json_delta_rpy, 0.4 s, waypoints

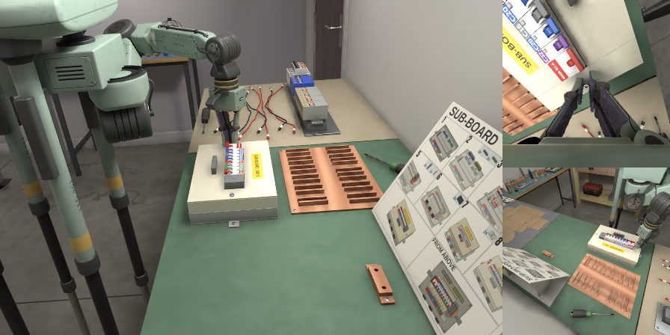R 461 131 83, 0 0 -100, -85 52 0, 9. Base. Camera 521 -891 527, -1 88 -47, 100 -2 -6

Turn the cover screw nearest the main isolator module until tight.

{"arm": {"position": {"x": -1.5, "y": 2.5, "z": 0.0}, "rotation": {"roll": 0.0, "pitch": 0.0, "yaw": -30.7}, "grip": 0.00}, "base": {"forward": -0.2, "left": 0.0, "turn_left": 0.0}}
